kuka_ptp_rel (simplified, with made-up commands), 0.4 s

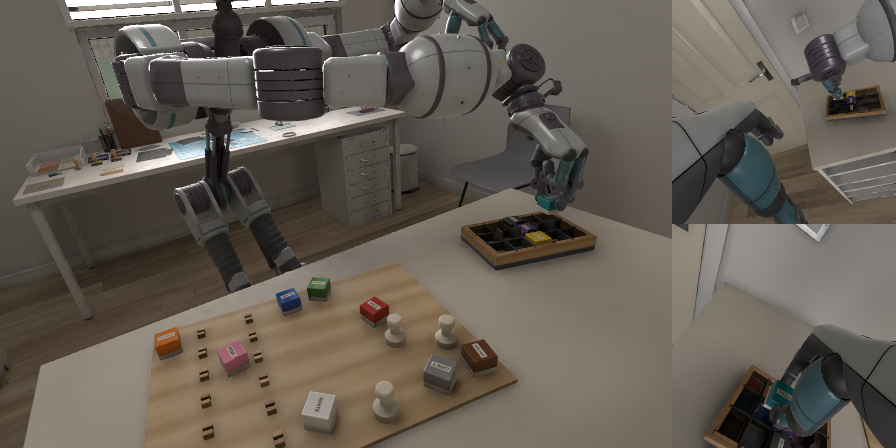R joints 118 -4 -95 63 54 -91 99, 873 199 102, 2 -1 -100, 86 -51 2, 16, tips 21 32 153, 23 81 155, 9 54 81. L joints 85 88 -30 127 82 -82 39, 564 424 324, 0 0 -100, -100 0 0, 119, tips 22 14 152, 30 -130 154, 6 -130 154. Torso joints 421. Camera 1090 -558 425, -67 59 -44, 70 71 -10

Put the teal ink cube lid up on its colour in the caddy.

R: PTP_REL {A1 -1.66, A2 -4.38, A3 0.35, A4 -7.10, A5 -1.37, A6 0.99, A7 -1.03}
R: GRIP(1.2)
L: PTP_REL {A1 0.04, A2 -0.08, A3 0.03, A4 0.05, A5 -0.04, A6 -0.11, A7 0.06}
